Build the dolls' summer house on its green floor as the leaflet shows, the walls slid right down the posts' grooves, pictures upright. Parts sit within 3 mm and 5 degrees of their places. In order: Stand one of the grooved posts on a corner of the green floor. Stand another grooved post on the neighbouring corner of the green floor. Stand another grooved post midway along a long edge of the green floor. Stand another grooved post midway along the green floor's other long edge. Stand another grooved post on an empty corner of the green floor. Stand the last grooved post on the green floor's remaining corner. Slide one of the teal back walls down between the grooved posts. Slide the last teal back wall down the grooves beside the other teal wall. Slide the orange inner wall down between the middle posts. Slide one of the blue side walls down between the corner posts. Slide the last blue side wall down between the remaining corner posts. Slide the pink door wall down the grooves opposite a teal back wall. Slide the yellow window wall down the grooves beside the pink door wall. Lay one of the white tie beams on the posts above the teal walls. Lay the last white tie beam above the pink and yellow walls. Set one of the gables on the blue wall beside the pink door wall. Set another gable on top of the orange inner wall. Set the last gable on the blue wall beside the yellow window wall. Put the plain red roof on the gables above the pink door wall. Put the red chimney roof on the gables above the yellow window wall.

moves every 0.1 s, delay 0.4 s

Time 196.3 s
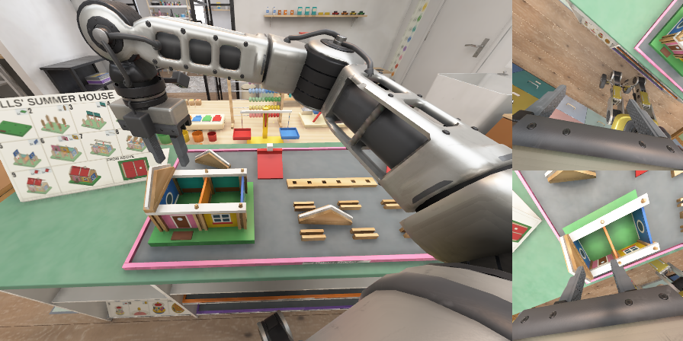C542 R457559322500600501598500478046e528517324 L405532240500600500591500542110e391498173 E475542

R539512498499518500500
R540512498499517499500
R539512497500517499500
R539511497500517500500
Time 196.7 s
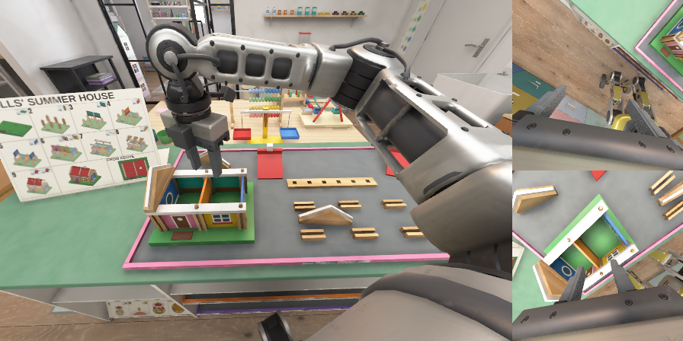C542 R475564320500600501588500453046e546519328 L405532240500600500591500542110e391498173 E475542

R539511498499517500500
R540512498499517500500
R540512497500517500500
R539511497500517499500
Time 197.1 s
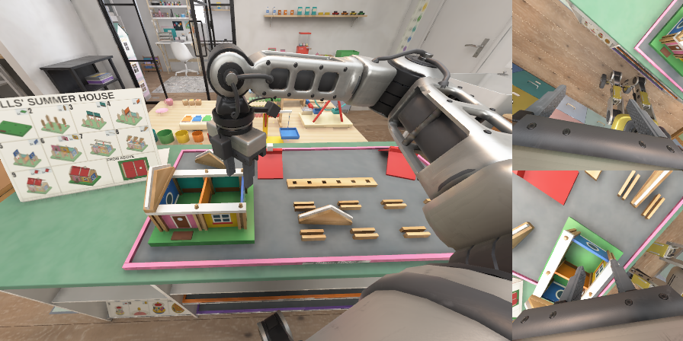C542 R495570319500600501570501428046e568523326 L405532240500600500591500542110e391498173 E475542

R539511498500517499500
R539512498500517500500
R539512497499517500500
R539511497499517499500
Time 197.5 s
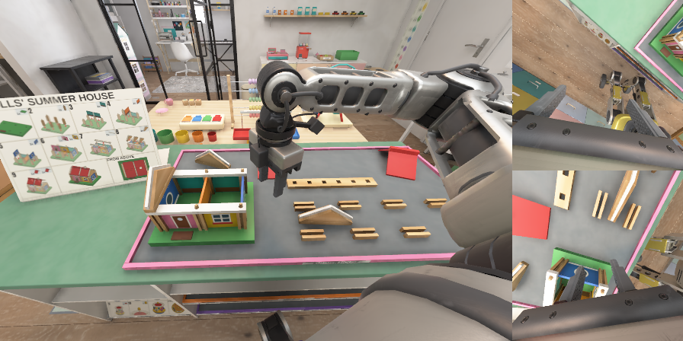C542 R510575318500600501551501414046e582526320 L405532240500600500591500542110e391498173 E475542

R539511498500517499500
R535510498500516500500
R530508498500513500500
R523507498500510499500
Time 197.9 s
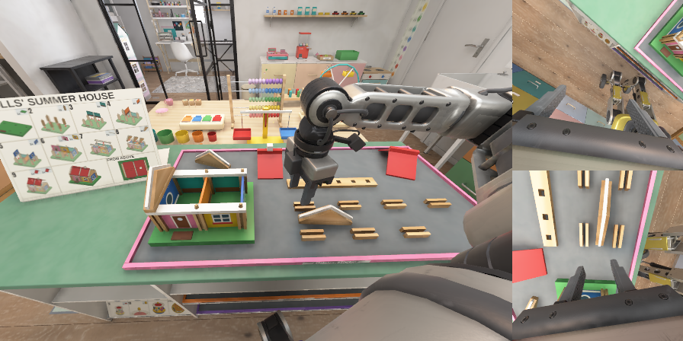C542 R530580316500600500523500403046e603530305 L405532240500600500591500542110e391498173 E475542

R515505499500507500500
R507502500500503500500
hold
R500500500
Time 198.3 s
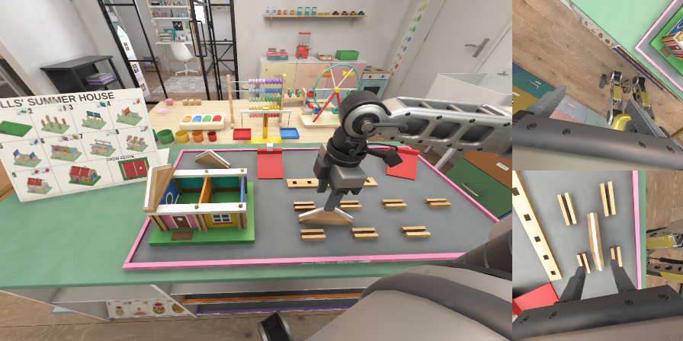C542 R545585315500600500501500400046e614531291 L405532240500600500591500542110e391498173 E475542

hold
R500502500
R500510500
R500520500
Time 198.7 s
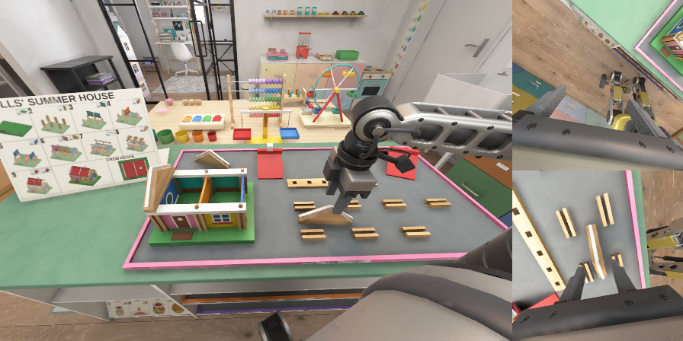C542 R548586315500600500496500400046e615531289 L405532240500600500591500542110e391498173 E475542

R500527501
R500531501
R499525500
R500516499
R500508500
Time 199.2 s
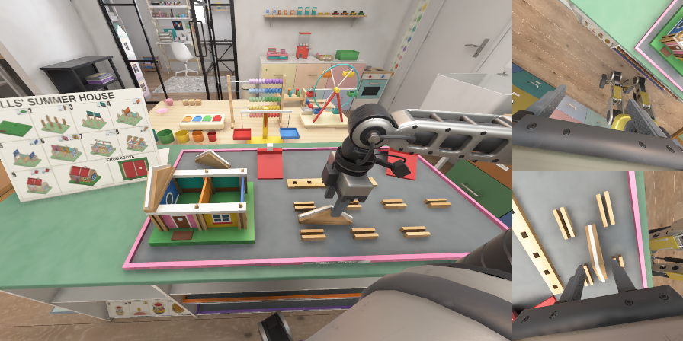C542 R548590315500600500497500400046e615531289 L405532240500600500591500542110e391498173 E475542

R500502500
hold
hold
R500500500500500500460
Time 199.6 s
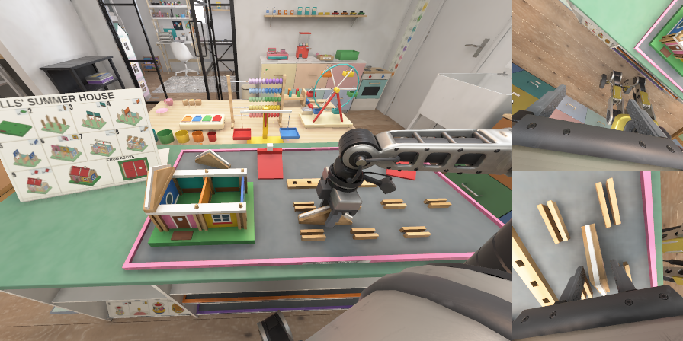C542 R548601315500600500497500400046e614532291 L405532240500600500591500542110e391498173 E475542

R500500500500500500460
R500500500500500500462
hold
R500499500
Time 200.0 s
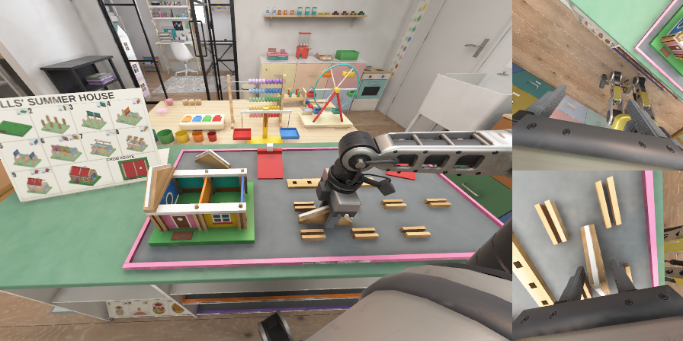C542 R547602315500600500497500400046e614532291 L405532240500600500591500542110e391498173 E475542

R500494500
R500487500
R500479500
R500472500
R500474500
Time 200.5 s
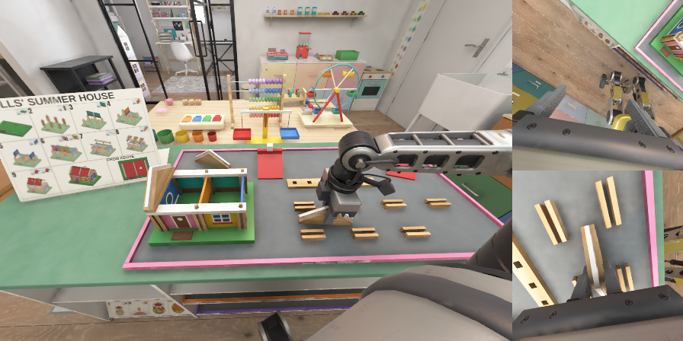C542 R548601315500600500496500400021e614532291 L405532240500600500591500542110e391498173 E475542

R500480500
R500489500
hold
hold
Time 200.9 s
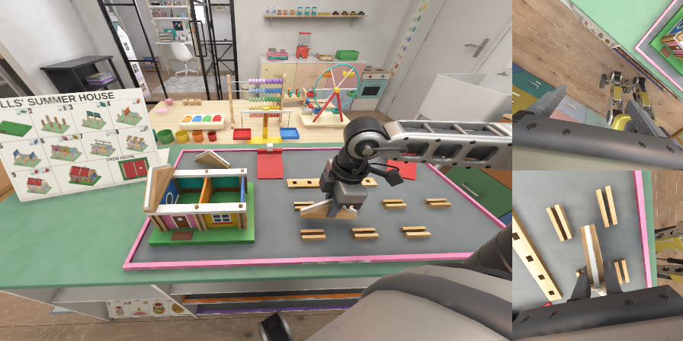C542 R547591315500600500497500400021e615531289 L405532240500600500591500542110e391498173 E475542

R493497501500503500500
R486494502500507500500
R479491502500511500500
R474488502500514500500
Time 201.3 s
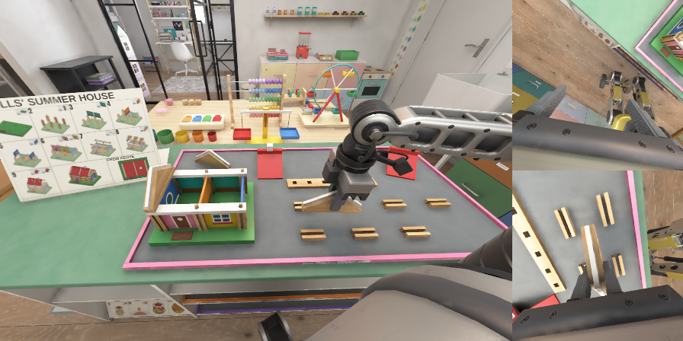C542 R548587315500600500497500400021e615531289 L405532240500600500591500542110e391498173 E475542

R471486503500515500500e477495530 Le500500501
R469486503500516500500
R468485503500517500500
R468485503500517501500
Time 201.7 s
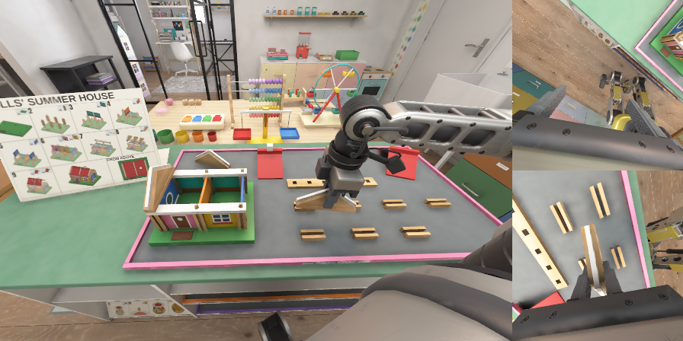C542 R540584316500600500484500401021e609531299 L405532240500600500591500542110e391498173 E475542

R468486503500517501500
R468486503500517500500
R468485503500517500500
R468485503500517500500
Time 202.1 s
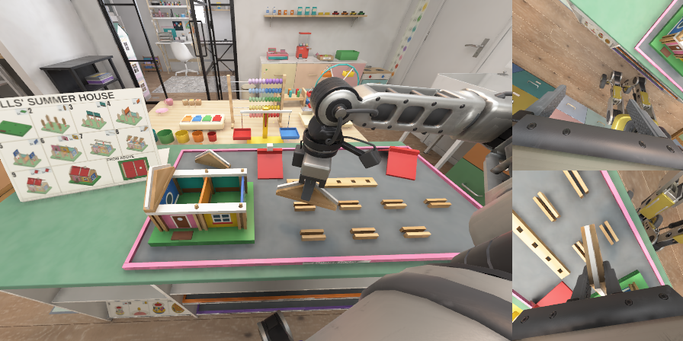C542 R528578317501600500462500407021e599529309 L405532240500600500591500542110e391498173 E475542

R469486503500516500500e469487514
R468487504500516500500
R468491503500517500500
R468495503501518501500
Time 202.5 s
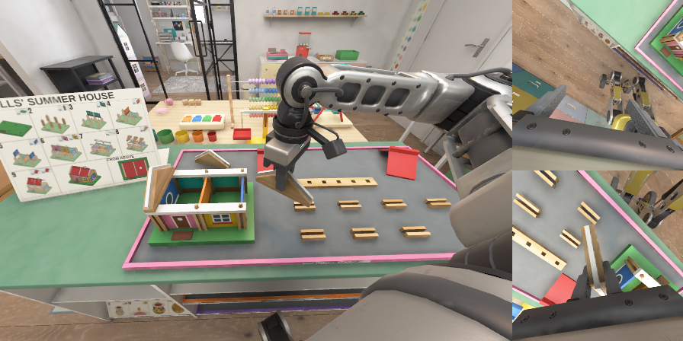C542 R512571319500600499437500422021e582525321 L405532240500600500591500542110e391498173 E475542

R467498503501518501500
R467499503500517500500
R467500503500517500500
R467500503500517501500
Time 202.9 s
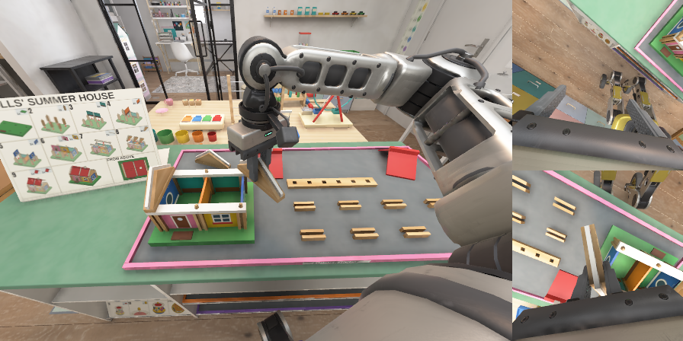C542 R500567320501600499421500439021e571521325 L405532240500600500591500542110e391498173 E475542

R467500503500517501500
R467500503500517500500
R471501503500516500500
R476503503501513500500
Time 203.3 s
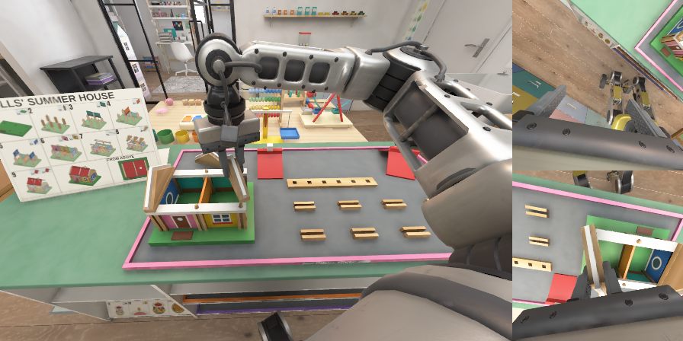C542 R485566321500600499407500462021e556519327 L405532240500600500591500542110e391498173 E475542

R483507502501509500500
R490509501500505501500
R496507500500502501500
R499502500
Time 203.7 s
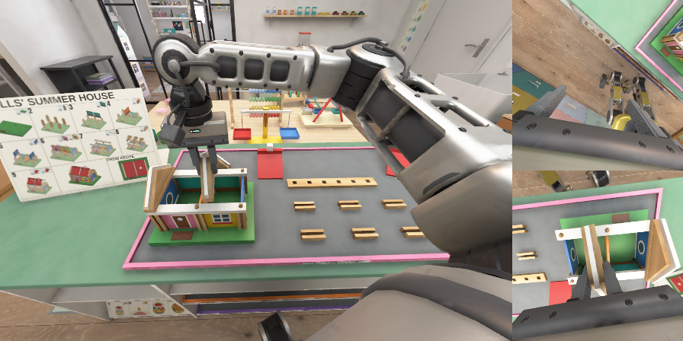C542 R470567323500600499401500490021e540519327 L405532240500600500591500542110e391498173 E475542

R500500500500500500500
R500499500
R500500500
R500504500
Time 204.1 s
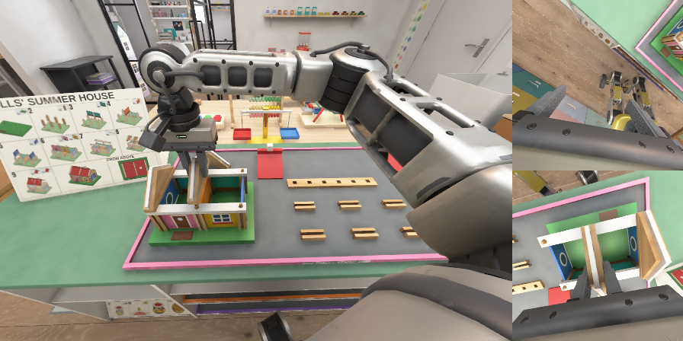C542 R466570323500600500400500497021e538520327 L405532240500600500591500542110e391498173 E475542

R500509500499501499500
R500510500
R500508500
R500507499
R500507500
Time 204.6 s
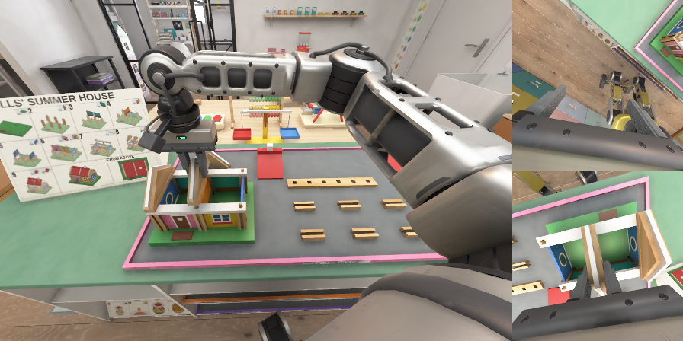C542 R466570323500600500400500497021e538520327 L405532240500600500591500542110e391498173 E475542

hold
R500501500
hold
hold
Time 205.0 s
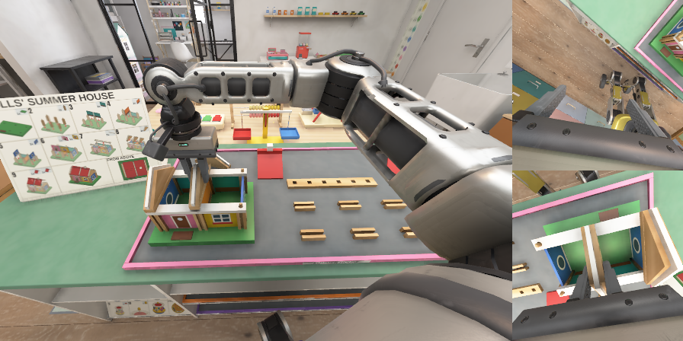C542 R466575323500600499400500498021e537523327 L405532240500600500591500542110e391498173 E475542

R500501500500500500515
hold
hold
hold
R500494500
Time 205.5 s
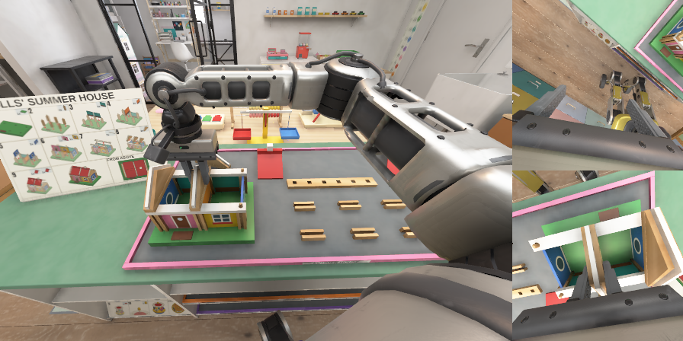C542 R465575323500600499400500498033e537523327 L405532240500600500591500542110e391498173 E475542

R500484500
R500473500
R500463500
R500455500
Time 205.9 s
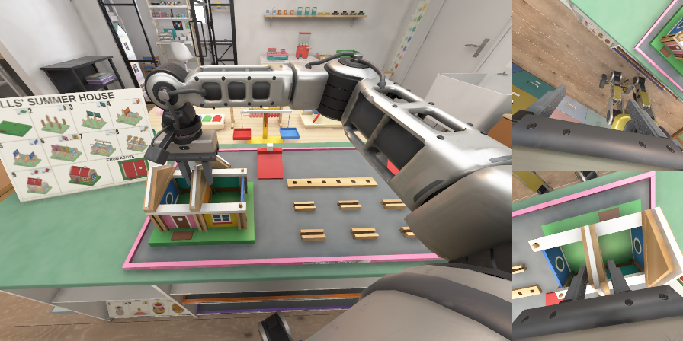C542 R466575323500600499400500498036e537523327 L405532240500600500591500542110e391498173 E475542

R500452500
R500450500e496471491
R500449500e497463487
R500452499e497461484
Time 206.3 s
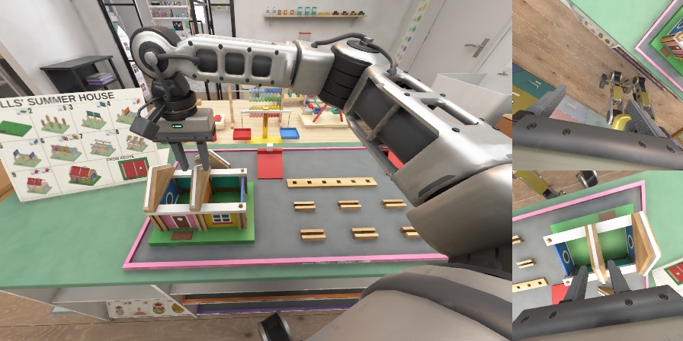C542 R466559323500600499400500498036e537515326 L405532240500600500591500542110e391498173 E475542

R500458500e497467484
R500467500e497474485
R500476500e497482489
R500486500e498491494
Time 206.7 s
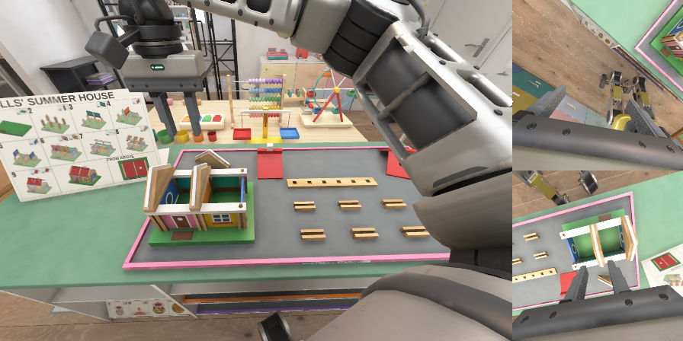C542 R466537323500600499400500498036e535500320 L405532240500600500591500542110e391498173 E475542

R500494500
hold
hold
hold
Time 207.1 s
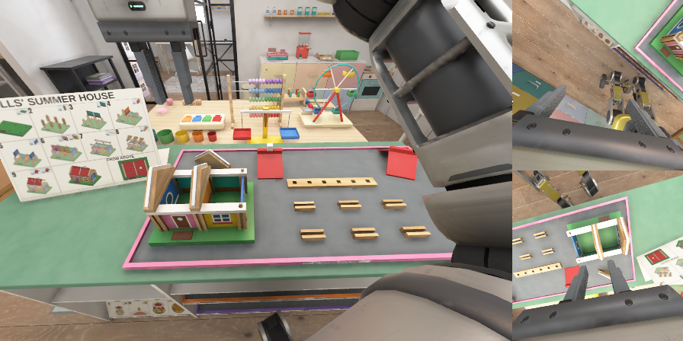C542 R466526323500600499400500498036e534492316 L405532240500600500591500542110e391498173 E475542

B500500502
B500500508
B500500517
B500500526
R499500500 B500500534
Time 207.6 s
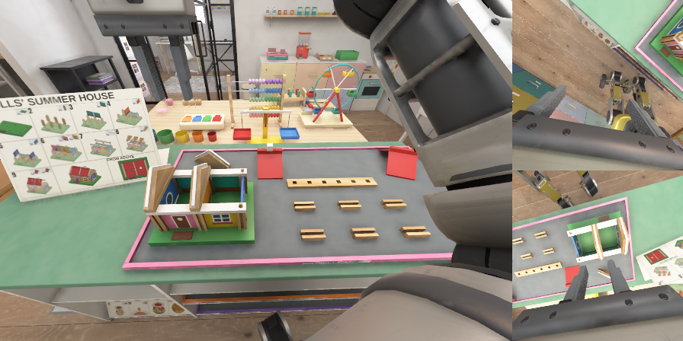C542 R466525323500600499400500498036e534491315 L405532240500600500591500542110e391498173 E475542

L500500499 B500500542
B500500549
B500500556
B500500562
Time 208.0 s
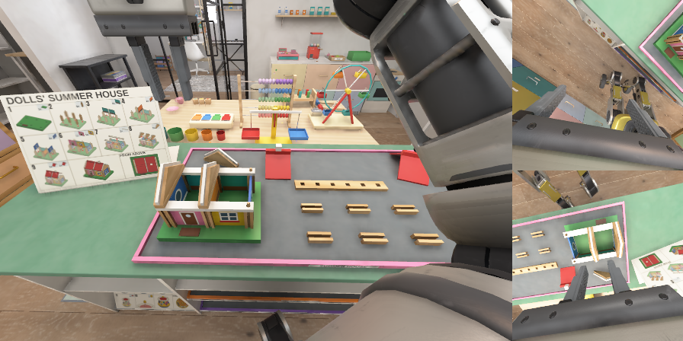C542 R466525323500600499400500498036e534491315 L405532240500600500591500542110e391498173 E475542

R499500499 B500500567
B500500572
R500500500500499500500 B500500575
R500500500 L500500499 B500500577
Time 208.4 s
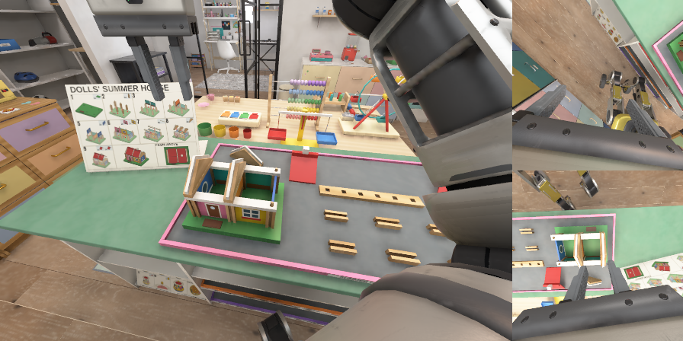C542 R465525323500600499400500498036e536491315 L405532240500600500591500542110e389498175 E475542

B500500579
B500500580
B500500579
B500500577
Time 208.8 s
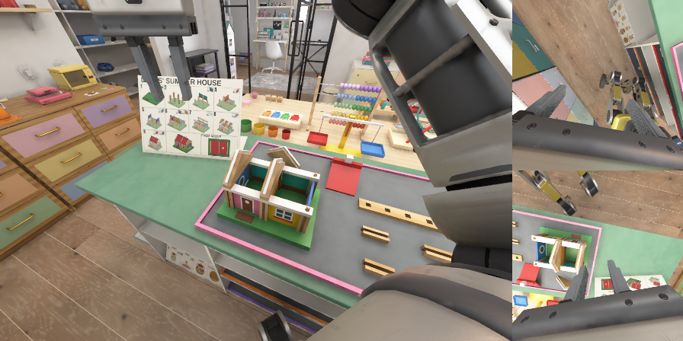C542 R465525323501600499400500497036e536491314 L405532240500600500591500542110e389498176 E475542

B500500575
B500500572
B500500567
B500500562
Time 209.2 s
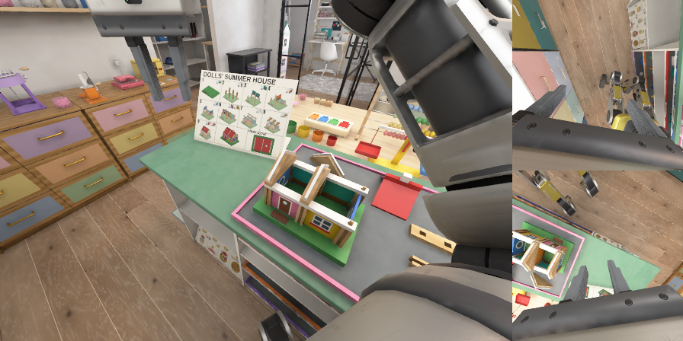C542 R465525323501600499400501497036e533491315 L405532240500600500591500542110e391499172 E475542

B500500556
L500500501 B500500550
B500500542
R501500501 B500500534
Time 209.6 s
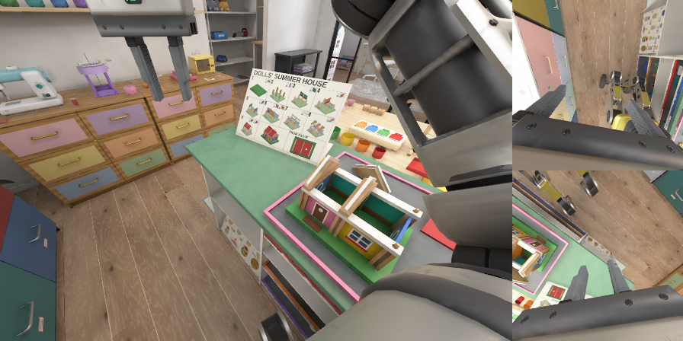C542 R465525323501600499400501497036e536491315 L405532240500600500591500542110e389499175 E475542

B500500526
B500500518
R501500500500501500500 L500500501 B500500509
hold
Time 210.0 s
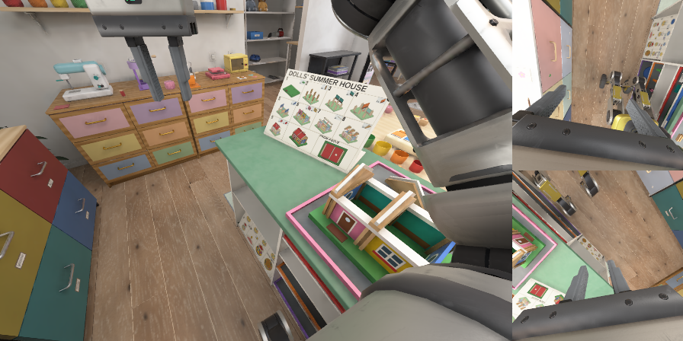C542 R465525323501600499400501497036e535491315 L405532240500600500591500542110e390498174 E475542

hold
hold
hold
B498500501
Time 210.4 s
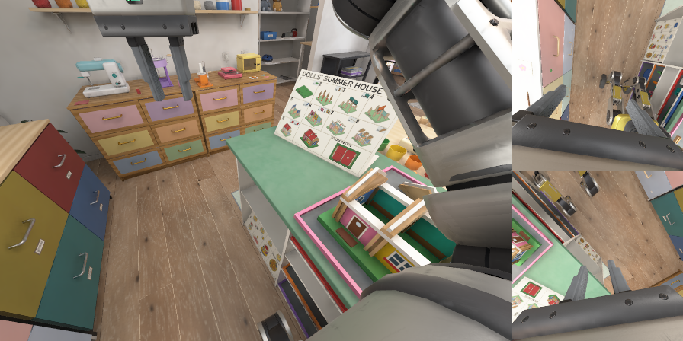C542 R466525323501600499400501498036e534491315 L405532240500600500591500542110e391498173 E475542

B489500507
B474500517
B461499526
B455499530
B459499527
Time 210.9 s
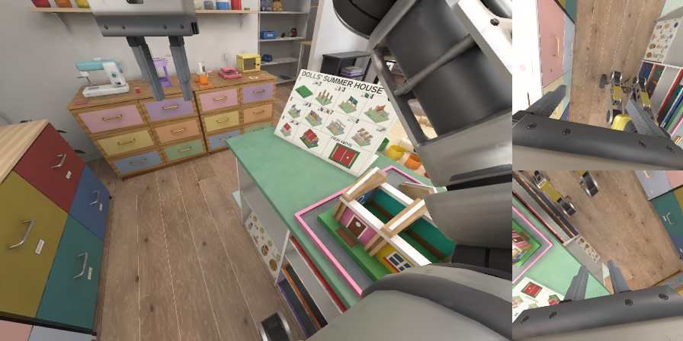C542 R466525323501600499400501498036e534491314 L405532240500600500591500542110e391498171 E475542

B471499519
B488499507
B500500495
B503500482
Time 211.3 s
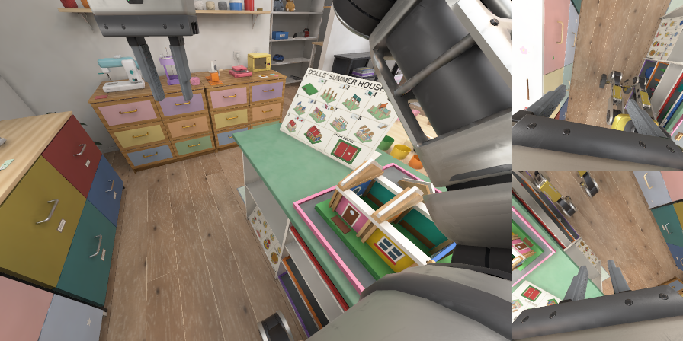C542 R466525323501600499400501498036e534491314 L405532240500600500591500542110e392498170 E475542

B501500470
R502499499 L501499500 B500500458
B500500449
B500500440
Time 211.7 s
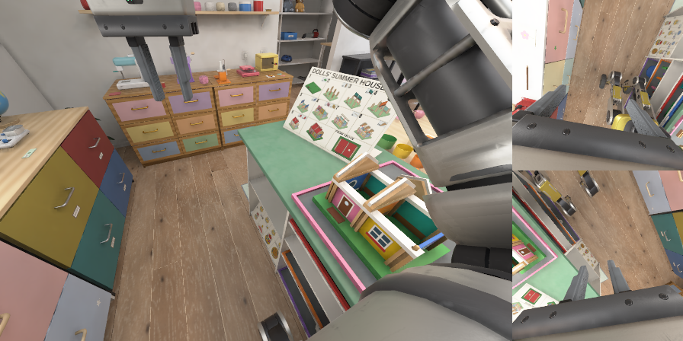C542 R466525323501600499400501498036e535491315 L405532240500600500591500542110e390498174 E475542

B499500434
R501500500 L501500500 B499500429
B500500426
B500500426
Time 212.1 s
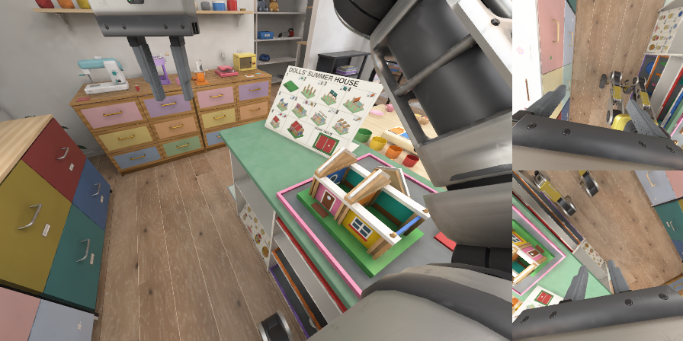C542 R466525323501600499400501498036e534491315 L405532240500600500591500542110e391498173 E475542

B500500428
B500500431
B500500436
B500500444
